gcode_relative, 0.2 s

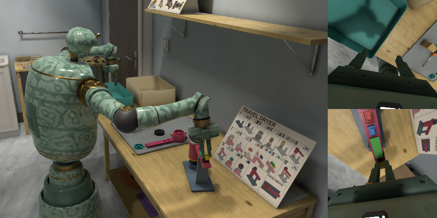R 348 -674 180, 5 -24 -97, 86 -48 17, 15. L 439 301 210, 0 0 -100, 19 -98 0, 80. Base. Camera -426 -1387 792, 57 73 -38, 80 -60 3

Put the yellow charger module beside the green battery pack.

T1 G91 G1 X-0.1 Y1.1 Z-4.1 A0.0 B0.0 C-0.3 S9.1
